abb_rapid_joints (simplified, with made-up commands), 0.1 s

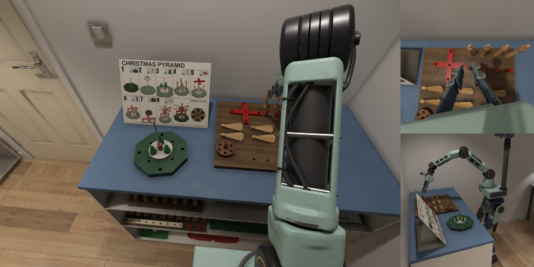R joints -2 45 -29 78 49 44 -62, 722 -125 172, 45 10 -89, 28 -96 3, 24. Torso joints 406. Base. Head 5 48. Camera -1 142 680, 67 6 -74, 9 -100 0
MoveAbsJ [-2.4,44.9,-28.6,78.3,49.0,44.2,-62.3], v10, fine, tool0;
g_MoveTo 23.8;
Set_torso [405.9];
Set_base [0.0,0.0,0.0];
Set_head [5.1,48.0];

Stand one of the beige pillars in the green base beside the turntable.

MoveAbsJ [1.3,50.9,-31.2,67.0,50.4,47.1,-54.0], v500, fine, tool0;
Set_base [-0.1,0.1,0.0];
